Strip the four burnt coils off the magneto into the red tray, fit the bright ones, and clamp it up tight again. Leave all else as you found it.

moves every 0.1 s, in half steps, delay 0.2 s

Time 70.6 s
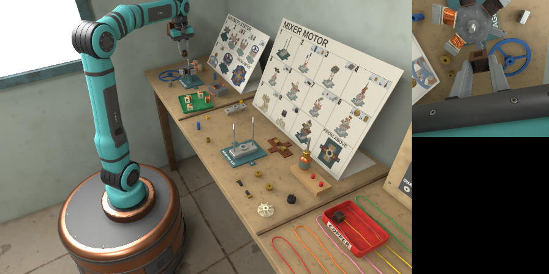C539 R462661627500600501409500459025

R560450354
R562462352
R566472350
R568482348
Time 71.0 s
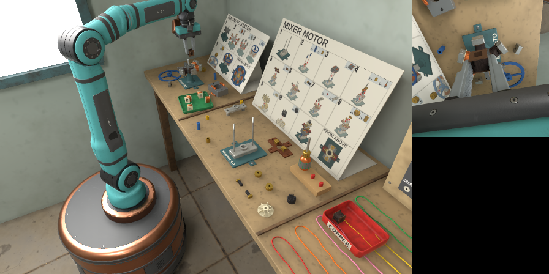C539 R472650603500600501409500459025

R568490348
R568494348
R568498348
R570500348
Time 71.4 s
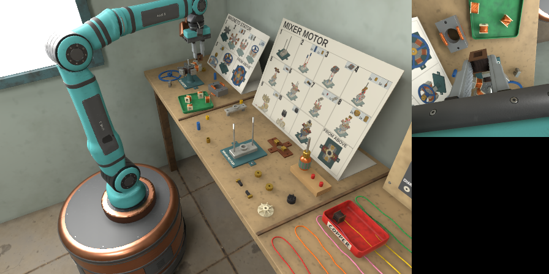C539 R484647578500600501409500459025

R570500348
R572498348
R572498348498498498500
R572500350
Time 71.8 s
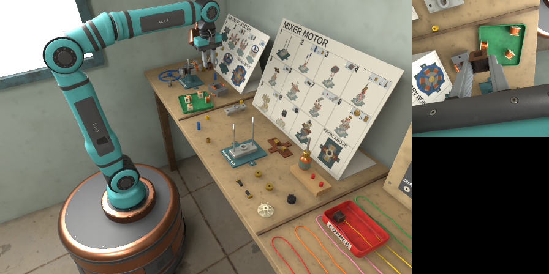C539 R496647553500600501409500459025

R574500350
R574500350
R576498350
R576500352
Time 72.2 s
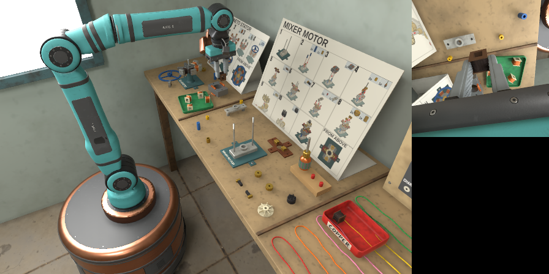C539 R508647527500600501409500458025

R576500352
R578500352
R578500352
R578500352
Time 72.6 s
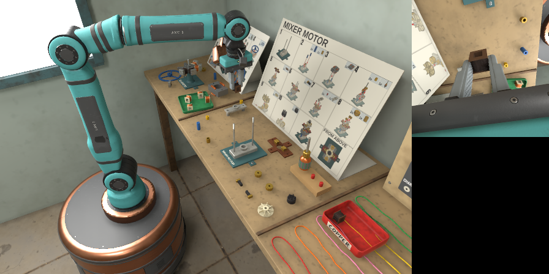C539 R521646502500600501409501458025

R580500354
R580500354
R582500354
R580500354498500500500
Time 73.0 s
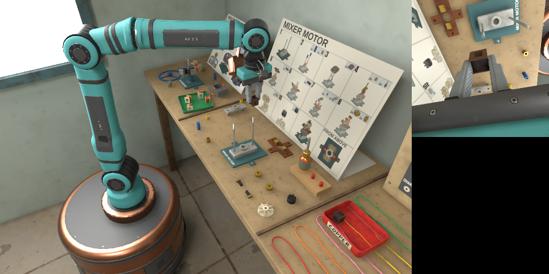C539 R535646477500600501409501458025

R580502354
R580504356
R582510356
R582520358
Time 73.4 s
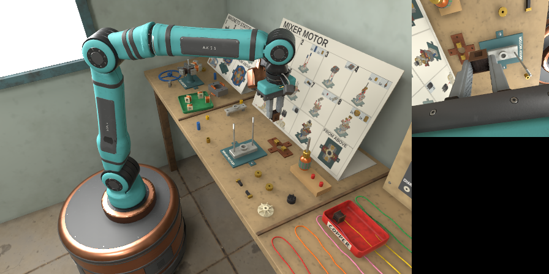C539 R548646453500600501409500458025

R583532360
R581546364
R579556368
R577568374
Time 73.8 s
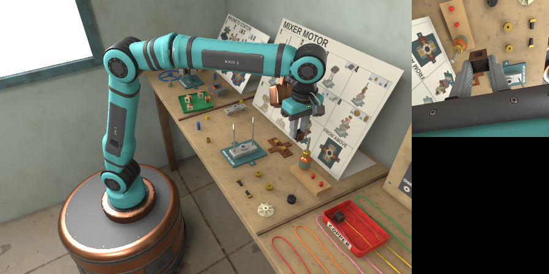C539 R562649428500600501409500458025

R575574378
R573580380
R571584384
R563592394
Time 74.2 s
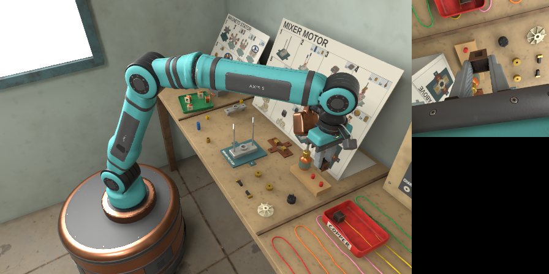C539 R576660406500600501409500458025

R554596411
R536586439
R521566467
R506536490
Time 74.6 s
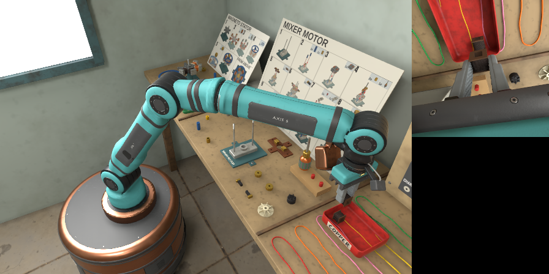C539 R588676387500600501409500458025

R500514498
hold
hold
hold
